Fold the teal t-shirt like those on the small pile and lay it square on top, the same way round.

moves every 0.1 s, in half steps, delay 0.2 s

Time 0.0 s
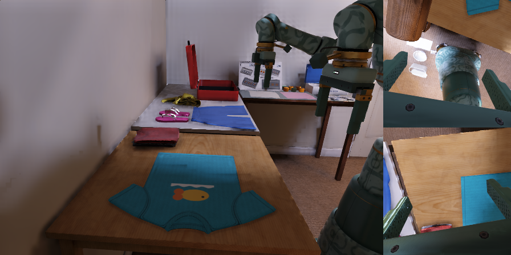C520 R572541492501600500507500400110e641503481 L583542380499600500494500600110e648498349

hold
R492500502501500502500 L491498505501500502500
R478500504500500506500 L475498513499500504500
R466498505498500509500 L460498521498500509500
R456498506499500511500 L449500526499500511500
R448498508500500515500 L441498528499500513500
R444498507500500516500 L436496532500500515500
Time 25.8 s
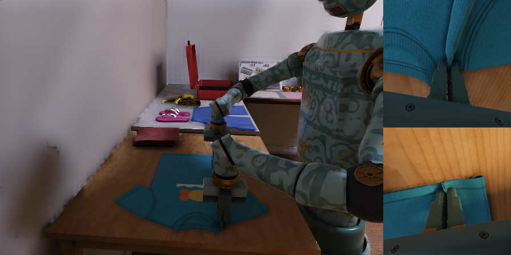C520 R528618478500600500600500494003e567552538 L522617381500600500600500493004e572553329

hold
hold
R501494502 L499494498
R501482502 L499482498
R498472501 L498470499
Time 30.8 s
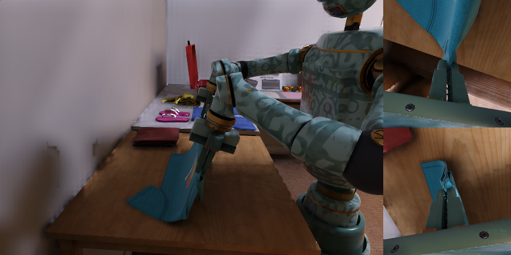C520 R513578480471596502596529494003e561533543 L507577382471596502595530494004e566537324

R529524498501500504500 L528524497500500506500
R529524498500500506500 L528524497502500506500
R529526498500500506500 L529526498502500506500
R529528500500500506500 L529528498500500506500
R529528498500500506500 L529528498500500506500
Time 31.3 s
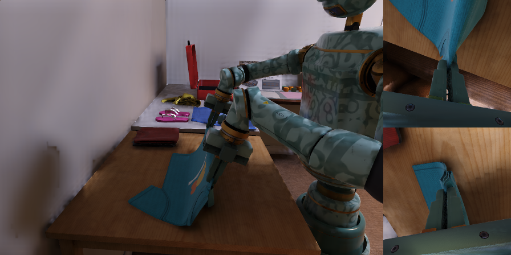C520 R520585479467594502594533494003e564537545 L514584381466594502594534494004e573540320

R529526498500500508500 L531526498500500506500
R531528498502500508500 L531528498500500508500
R531528498502500508500 L531528498500500508500
R531528498500500508500 L529528498500500508500
R529526498500500508500 L529528498500500508500
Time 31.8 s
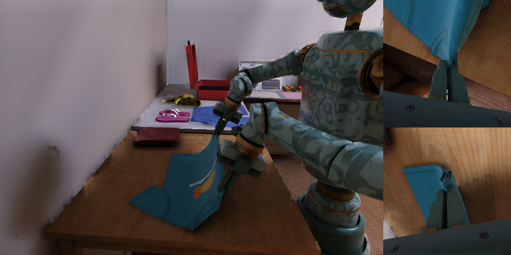C520 R527592479461592502592539494003e568543547 L522591381460592502592540494004e579542317

R529526498500500508500 L530528496500500508500
R531526498500500508500 L531526498502500508500
R529526498500500508500 L529526498502500508500
R529526498500500508500 L528526497500500508500
R527526499500500508500 L528526497500500508500
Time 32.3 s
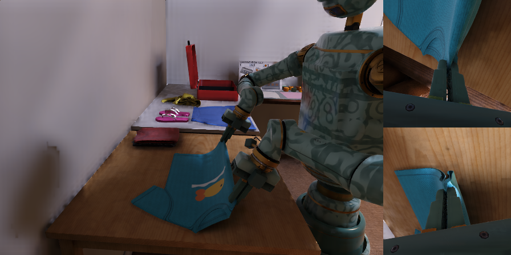C520 R535600478454589502589546495003e573549548 L529599380454589503588546494004e586544314

R527524499500500506500 L527524499500500506500
R527522499502500506500 L527524499500498506500
R525520500502500506500 L524522498500498506500
R525522500502500506500 L526520497500500506500
R525520500499500504500 L524518498
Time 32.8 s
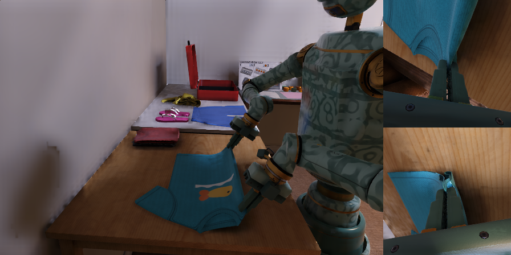C520 R542607478448586503586552495003e578555548 L536606380448585503585552495004e592546313

R524518498499500504500 L522518498501500504500
R522518498501500504500 L520518499501500504500
R520516499501502504500 L520516499501500504500
R518514499499502504500 L518514499499500504500
R516512500 L518514499
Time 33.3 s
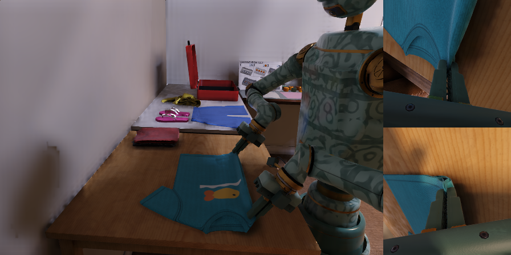C520 R548612477445583503583555495003e582560548 L542611379445583504583556495004e596547312

R510508499501500502500 L512508499501500502500
hold
hold
hold
hold
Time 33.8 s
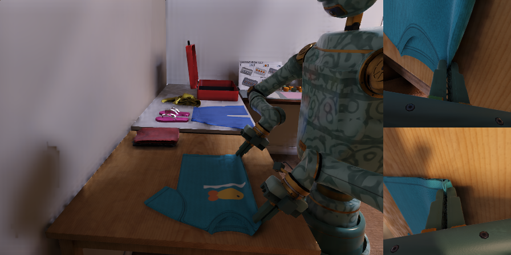C520 R551615477443582503582557495003e584562547 L546614379443582504582557495004e598548312

hold
R501500502
hold
hold
hold
R500498500500500500515 L500500500500500500515
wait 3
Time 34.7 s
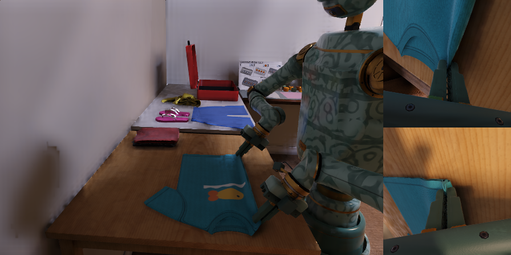C520 R551615477443582503582557495014e584562547 L546614379443582504582557495014e598548312

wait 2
R506492500500500500507 L506492500500500500507
R513484501500500500514 L512482499500500500513
R515476500499500498500 L514476498
R513472501499500496505 L512472499499500496506
R508468500500500492500e490490501 L506472500500500492500
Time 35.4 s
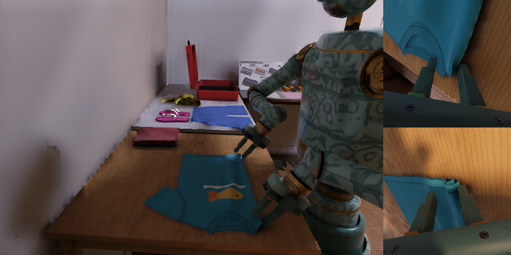C520 R553612477443582503582557495032e585562548 L547611379443582504582557495032e599546311

R506468500501500487500 L502480499
R502478499 L500492500499500496500
hold
hold
hold
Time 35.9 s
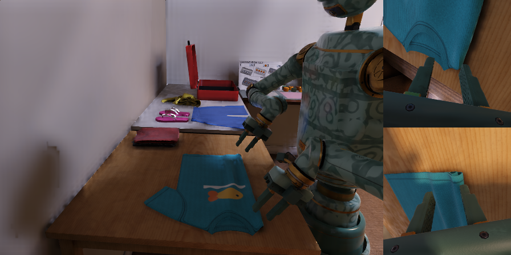C520 R555606477449586503586551495037e583560548 L548607379447584503584554495038e598544310

R490496501499500496503 L492494500501500498500
R478490502498500494504 L480486501500500494504
R468488503500500492500 L471482502499498490500
R463488502499500490503 L466480503499500488505
R457488503501500487500 L461482502498500484500
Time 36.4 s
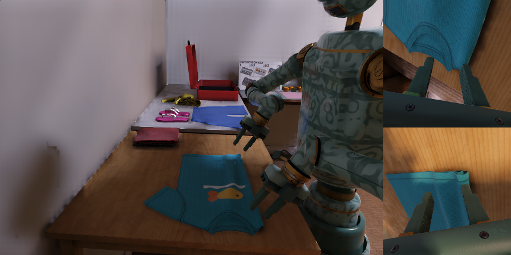C520 R551605477451587503587549494041e581559548 L545605379449586503586551495042e597544310

R455492502500500485500 L455486504499500482500
R449494502499500482500 L451490503499500480500
R446496500498500478505 L447494504498500478505
R444498501497498474500 L445498504500500475500
R444500501499498473500 L445498504499500473500
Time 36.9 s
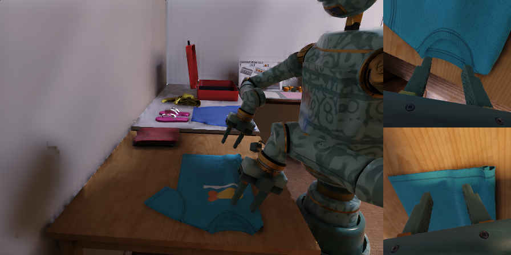C520 R539602478465593503593535494049e575553547 L534602380464593502593536494049e587545314

R444498501499500473500 L445498504499500473500
R446498500498500476500 L447498504500500475500
R449502502499500480500 L449502503499500480500
R451506503500500484500 L451504503499500482500
R457508503499500488500 L457508503498500486500
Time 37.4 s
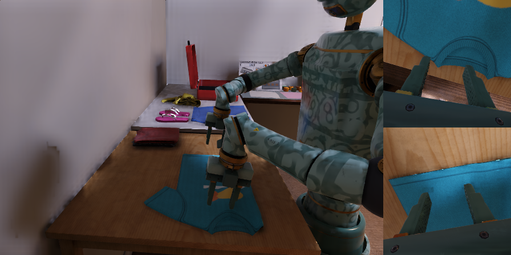C520 R524602478488599500599512494049e567547542 L519602381487599501599513494049e573546323

R461510502499500490500 L464510504499500490500
R468510503500500492500 L469510502500500492500
R473508501500500494500 L473508501500500494500
R486504502 L484506502499500496500
R496502501
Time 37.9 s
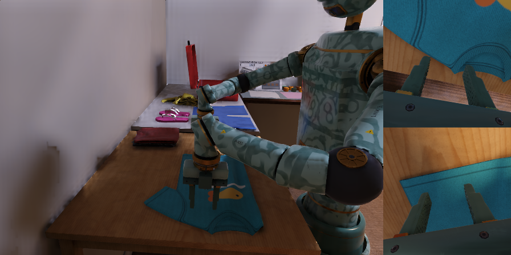C520 R514605479500600500600500494049e561546534 L508604381499600501600501494049e564548333

R501500502500500500500 L502498499
hold
hold
R502506499 L500508500
R502514499 L502516499
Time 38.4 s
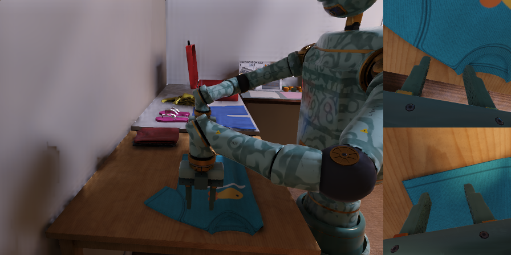C520 R512606479501600500600499494049e561546532 L507605381500600500600500494049e562548335

R500522500 L502522501
R500526500 L502524501
R501528502 L502526501
R502528499 L502528501
R502528499 L502530499
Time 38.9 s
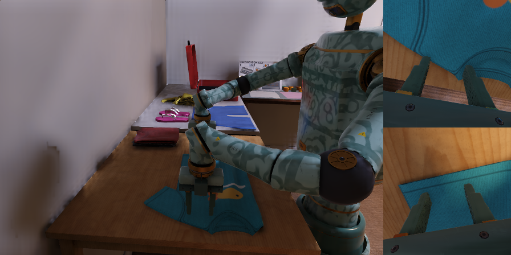C520 R512612479501600500600499494049e562549531 L507611381500600500600500494049e563550336

R500526500 L502526499
R501522502 L502522501
R501518502 L502518501
L500510500
hold
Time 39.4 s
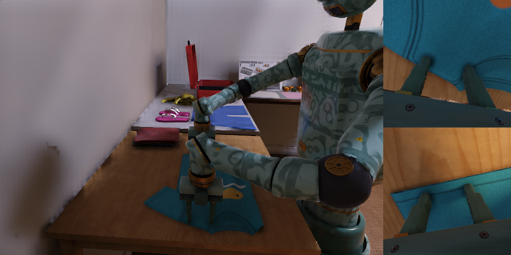C520 R512618479501600500600499494049e563552530 L507617382500600500600500494049e564553337

hold
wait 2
R504506501500500500494 L504504499500500500495
R506506500500500500490 L506504498500500500490
R506506500 L506504498
R506506500500500500494 L506504498500500500495
